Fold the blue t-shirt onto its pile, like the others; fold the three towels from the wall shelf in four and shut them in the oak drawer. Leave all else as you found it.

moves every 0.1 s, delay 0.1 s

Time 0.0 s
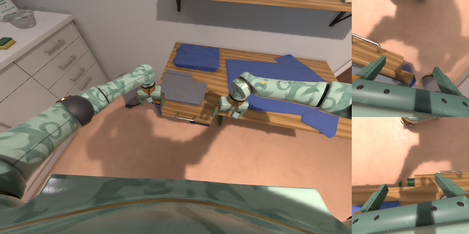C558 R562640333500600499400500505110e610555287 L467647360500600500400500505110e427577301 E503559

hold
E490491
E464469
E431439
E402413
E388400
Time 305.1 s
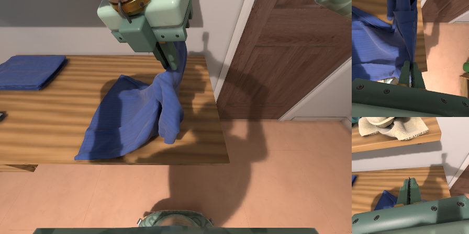C554 R498527372484554583598500520003e573510299 L498539311528590533593483467006e415514297 E500554

hold
hold
hold
hold
hold
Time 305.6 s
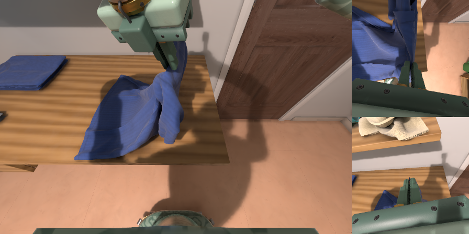C554 R498527372484554583598500520003e573510299 L498539311528590533593483467006e415514297 E500554

hold
hold
hold
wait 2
R500497499 L500497499
R500493499e499495498 L500494498501500500500e500493497
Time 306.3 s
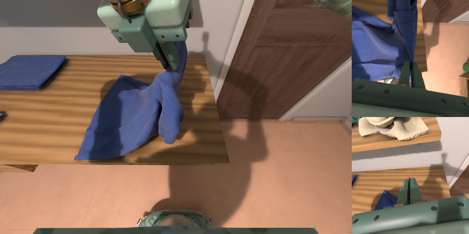C554 R498527372484554583598500520003e573510299 L498539311528590533593483467006e415514297 E500554

R500489498e499491497 L500490498e500487494
R500486498e499489495 L500487497e498484493
R500484499e498487495 L500485498e499484493
R500481499e497484494 L500482499e500483493
R500479499501500500500e497482493 L500479499e500480492
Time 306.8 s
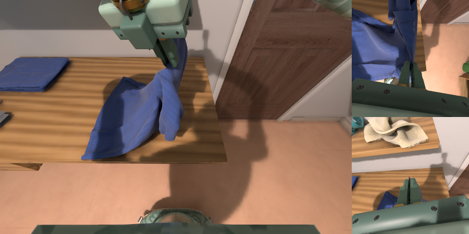C554 R498526375484554583598500520003e572510300 L498538314528590534593484467006e414512297 E500554

R500474499e497479492 L500475498e501477491
R501472498e496477492 L500473498e501475491
R500478499e496481493 L500478499e500478492
R500480500e496483494 L500480499e500481493
R500481500e496483494 L500481499e501482494
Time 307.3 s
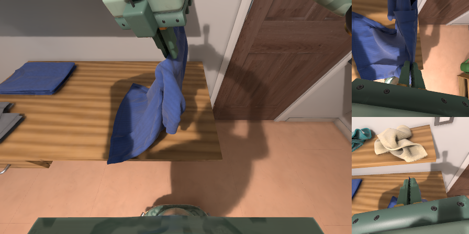C554 R498524380484553583598500520003e570510302 L498537319528590534593484467006e415511298 E500554

R500480499e496482494 L501479498e501481494
R500478499e496480493 L501479499e500479494
R500476499e496478493 L500477499e500478493
R500477500e496478493 L500477499e500478493
R500477500e496479494 L500477499e501478493
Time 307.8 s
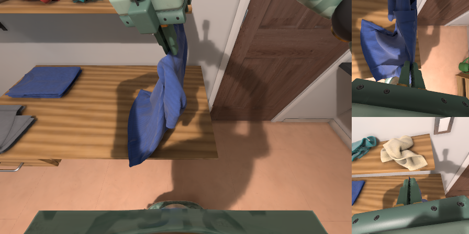C554 R498525385484553583598500520003e568512304 L498537325528590534593483467006e415512300 E500554

R500480500e496481495 L500479499e501480494
R500479500e496480494 L500479499e500480495
R501477499e496478494 L500477499e501479495
R500476499e496478494 L500476499e501478494
R500480499e496481495 L500480499e500480495
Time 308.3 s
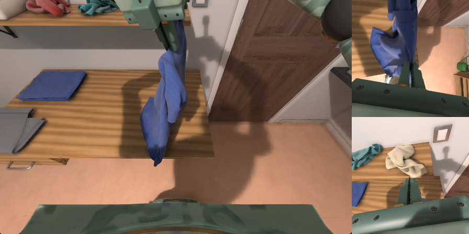C554 R498525390484553583598500520003e566512305 L498538329528590533593483467006e416513302 E500554

R500481500e496482496 L500481499e501482496
R500479501e496481496 L500479500e501480496
R500476500e495479495 L500476499e501478495
R501479499e497481496 L500480498e501481496
R500481499e497482496 L500481499e501482497
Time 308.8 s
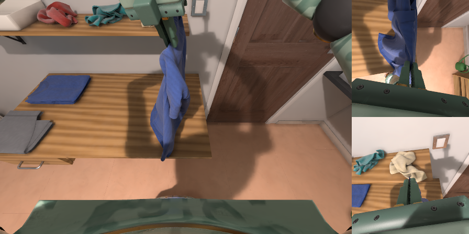C554 R498525394483553583598500520003e564513306 L498537333528590534593483467006e416513303 E500554

R500481500e496481496 L500481500e500481497
R500481500e496481496 L500481499e501480497
R500479499e496480496 L500479499e500480497
R500479499e496481497 L500479499e501481497
R500480500500500500500e496482497 L500480499e501481497
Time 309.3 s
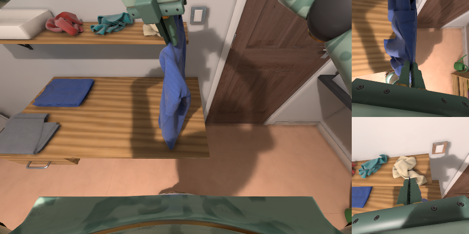C554 R498525397483553583598500520003e562513307 L498538336528590534593483467006e416513304 E500554

R501482500e497482497 L500481499e500482498
R500482500e498482497 L500481499e501482498
R500481500e497481497 L500480499e501481498
R500479499e496480497 L500480499e501480498
R500480499e497482498 L500481499e501482498
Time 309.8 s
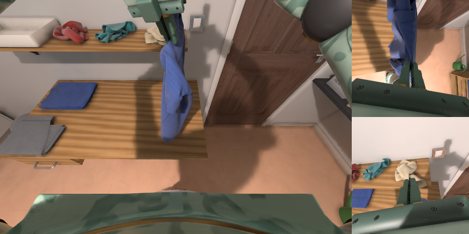C554 R498526399483553583598500520003e561514308 L498538339528590534593483467006e417514304 E500554

R500482500e497482498 L500482499e501482498
R500483500e497483498 L500483500e500482499
R501481500e497482498 L500482500e501482499
R501482500e497482498 L500482499e501483499
R500483499e498484499 L500483498e501484499
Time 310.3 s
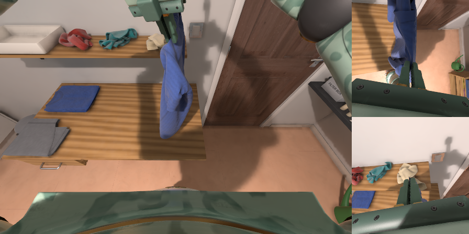C554 R498526401483553583598500520003e559514308 L498538340528590534593483467006e417514305 E500554

R500482499e498483499 L500482499e501483499
R500483500e497483499 L500482499e501482499
R500483500e497483499 L500482499e501483499
R500483500e498483499 L500483499e501484499
R500485499e498484499 L501485499e500485500
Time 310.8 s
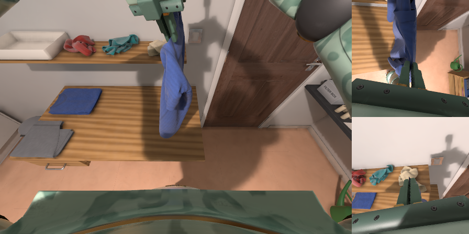C554 R498526402483553583598500520003e559514308 L498538342528590534593484467006e417514305 E500554

R500487499e499486500 L501487499e500486500
R500490500e500488500 L500490499e499489500
R500493500e500491500 L500493499e499493500
Re500497501
hold
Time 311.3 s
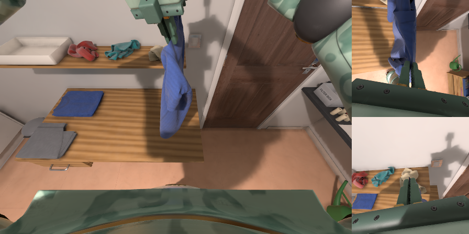C554 R498528403483553583598500520003e559514309 L498540342528590534593483467006e417515306 E500554

hold
hold
hold
hold
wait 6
R490498499500500502500 L489499498501506502500
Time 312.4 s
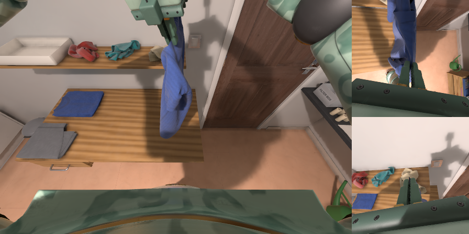C554 R498529403483553583598500520003e559515309 L498541342528590534593483467006e417516306 E500554

R480498499500499503500 L479498498503512504500
R474498498500498503500 L474497498504514505500
R474497498500498504500 L474498497504514505500
R477497499500498504500 L476498497504515505500
R478497499501498504500 L477498498504515506500
